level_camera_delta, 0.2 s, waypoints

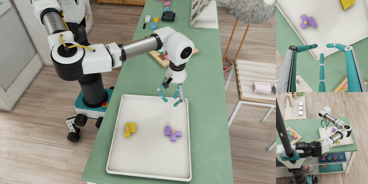R 128 745 606, -1 100 1, -41 -1 91, 37, tips 0 -25 199, 22 12 199, -22 12 199. Base. Camera 1660, -3 75 66, 100 3 0

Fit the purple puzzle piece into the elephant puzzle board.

R500516413499492499499t500500500i500500500m500500500 B500500500
